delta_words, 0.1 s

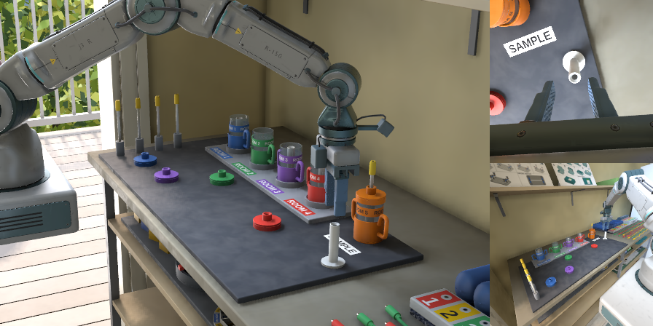R 169 525 1294, 1 100 0, 20 0 -98, 42. Base. Camera 656, 0 33 95, 100 0 0

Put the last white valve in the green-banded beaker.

R near 4 tipaway 0 B500500500
